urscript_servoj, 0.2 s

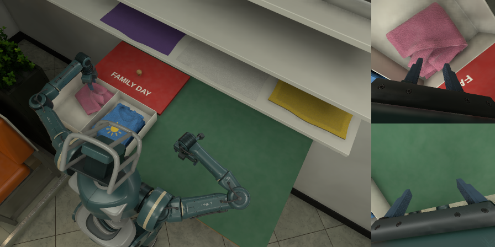R joints 104 53 -84 130 -77 95 -98, 343 -173 179, 9 3 -100, -8 -100 -3, 101. L joints 88 74 -81 78 88 -97 -57, 452 521 116, 0 0 -100, 88 48 0, 45. Torso joints 313. Base. Camera -132 -388 1420, 44 22 -87, 53 -85 5
servoj([1.8193, 0.9262, -1.4660, 2.2660, -1.3457, 1.6600, -1.7023]) # right
rq_move(22) # right
servoj([1.5373, 1.2947, -1.4123, 1.3695, 1.5334, -1.6929, -0.9952]) # left
rq_move(150) # left
set_torso([0.313])
set_base([0.000, 0.000, 0.0000])

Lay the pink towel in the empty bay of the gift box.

servoj([1.5311, 1.2972, -1.4139, 1.4066, 1.5372, -1.6859, -1.1155]) # left
